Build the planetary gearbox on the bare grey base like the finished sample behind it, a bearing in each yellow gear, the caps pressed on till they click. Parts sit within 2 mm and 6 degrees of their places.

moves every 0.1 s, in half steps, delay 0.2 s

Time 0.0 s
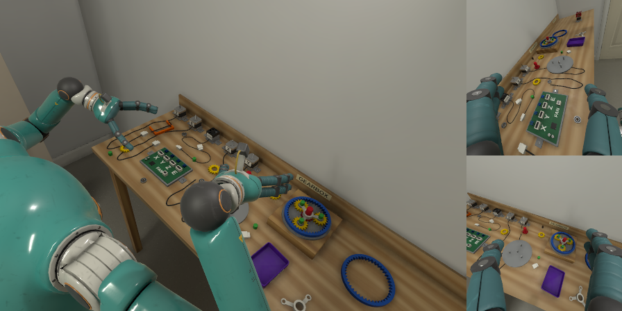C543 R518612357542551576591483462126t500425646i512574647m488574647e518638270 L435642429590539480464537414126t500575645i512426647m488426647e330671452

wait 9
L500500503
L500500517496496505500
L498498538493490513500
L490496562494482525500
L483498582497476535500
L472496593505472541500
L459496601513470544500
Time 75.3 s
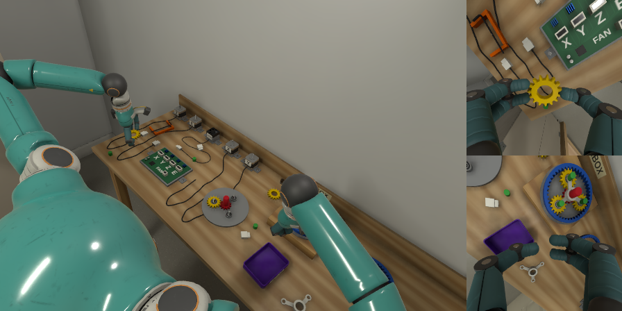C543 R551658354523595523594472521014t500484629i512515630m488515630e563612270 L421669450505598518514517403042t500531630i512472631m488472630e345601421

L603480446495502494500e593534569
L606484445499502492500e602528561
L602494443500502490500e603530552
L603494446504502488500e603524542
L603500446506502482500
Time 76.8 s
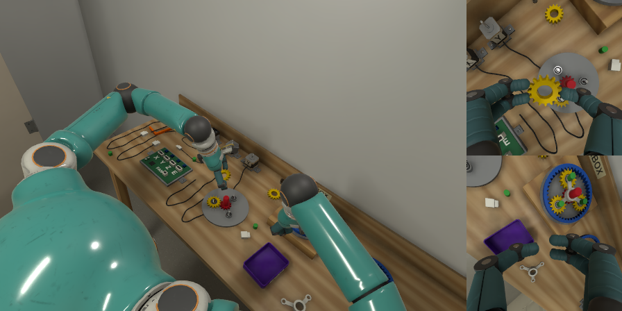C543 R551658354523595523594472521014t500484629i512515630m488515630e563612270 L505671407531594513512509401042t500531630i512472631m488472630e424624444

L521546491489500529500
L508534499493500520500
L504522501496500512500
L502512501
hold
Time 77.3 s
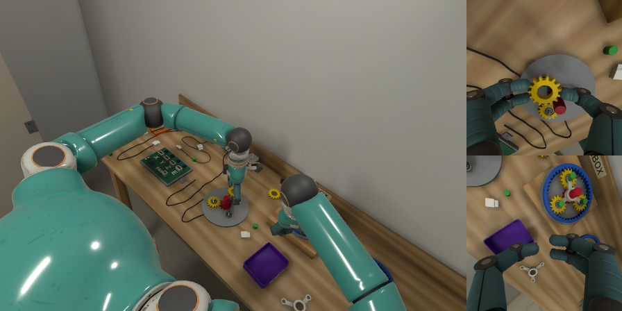C543 R551658354523595523594472521014t500484629i512515630m488515630e563612270 L513684403501600500510500400042t500531630i512472631m488472630e444630434

hold
hold
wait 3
L500502500
L502508501
L502512501499502502500
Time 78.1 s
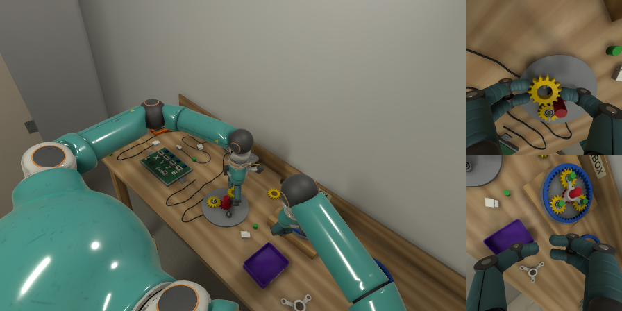C543 R551658354523595523594472521014t500484629i512515630m488515630e563612270 L513685403501600500510500400042t500531630i512472631m488472630e445631434

L500512500
L500510500
L500510500
L500512500
L500512500
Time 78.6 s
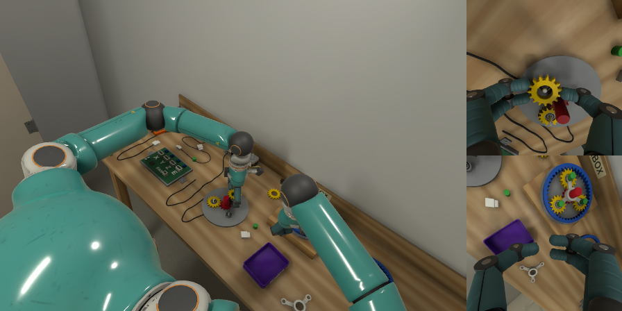C543 R551658354523595523594472521014t500484629i512515630m488515630e563612270 L513688403500600500509500400042t500531630i512472631m488472630e445632433

L500510500
L500510500
L500510500
L500510500
L500510500
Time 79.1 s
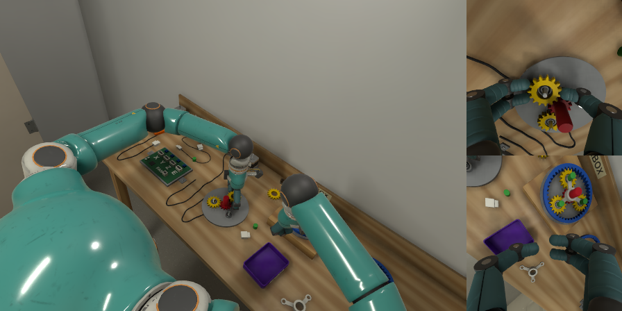C543 R551658354523595523594472521014t500484629i512515630m488515630e563612270 L513691403500600500509500400041t500531630i512472631m488472630e445634433

hold
L500502500
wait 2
Rt500495500i500505500m500505500 Lt500495498i500504499m500504499
R500498500t500487501i500513500m500513500 L500500500t500499500i500501500m500501500
Rt500483502i500517502m500517502 L500498500t500501500i500499500m500499500
Lt500502500i500497500m500498500
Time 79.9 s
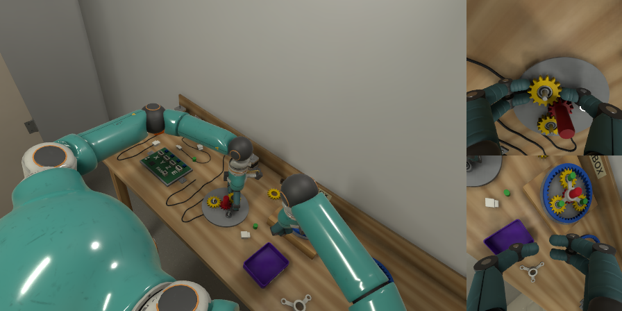C543 R551658354523595523594472521015t500483629i512516630m488516630e563612270 L513692403500600500509500400042t500531629i512472631m488472630e445635433

Ri500508501m500508501 Lt500503501i500496500m500496500
R500500503 L500498500i500497500m500497500
R501498516500498500500 L500490500t500501500
R505498533497494500500 L500480500m500499501
R508498557496488499500 L500470500
